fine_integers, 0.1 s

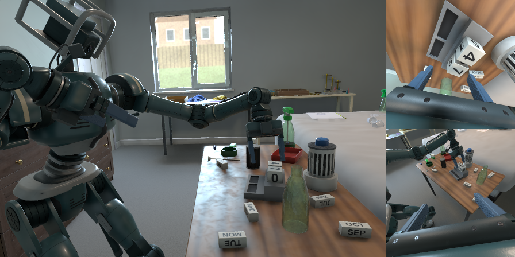R 383 -172 309, 22 81 -55, 97 -21 9, 110. L 604 255 118, 22 -32 -92, 88 47 5, 83. Base. Camera 802 -580 401, -48 85 -20, 88 48 -5
38282,-17214,30861,-18089,-15421,-10642,11000,60403,25454,11833,14383,23708,-2279,8281,0,0,0

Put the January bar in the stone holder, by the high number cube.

38273,-17221,30862,-18091,-15421,-10647,11000,59817,22148,12132,10825,25288,-1108,8281,0,-3,0
